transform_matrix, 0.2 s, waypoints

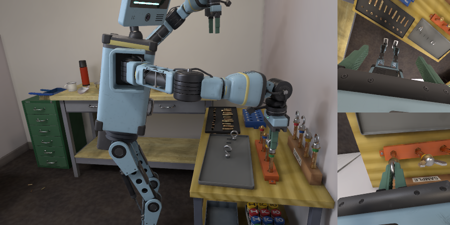R 516 -538 134, -1 0 -100, 18 98 0, 7. L 453 26 536, 1 0 -100, 0 -100 0, 110. Base. Camera 72 -1334 558, 8 95 -31, 99 -10 -6
right matrix: -0.983 0.183 -0.008 0.516 0.183 0.983 0.002 -0.538 0.009 0.000 -1.000 0.134; gripper: 0.007
left matrix: 1.000 0.000 0.009 0.453 0.000 -1.000 0.002 0.026 0.009 -0.002 -1.000 0.536; gripper: 0.110
base: 0.000 0.000 0.000

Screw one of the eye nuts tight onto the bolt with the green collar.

right matrix: -0.981 0.192 -0.008 0.516 0.192 0.981 0.002 -0.537 0.008 0.000 -1.000 0.134; gripper: 0.000
